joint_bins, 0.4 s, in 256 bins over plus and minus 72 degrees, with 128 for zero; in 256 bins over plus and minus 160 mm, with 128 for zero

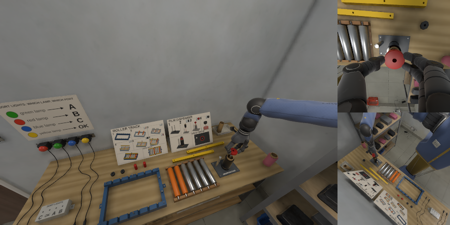R joints 106 71 -121 119 -74 -3 -145, 586 -489 215, 1 0 -100, 19 -98 0, 43, tips 0 -33 176, 15 33 177, -15 32 177. Torso joints 898. Base. Camera 143 -16 881, 81 -5 -58, -7 -100 -1

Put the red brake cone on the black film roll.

126 128 128 127 130 126 128 48 128 128 128 128 128 128 128 128 128 128 128 128 128
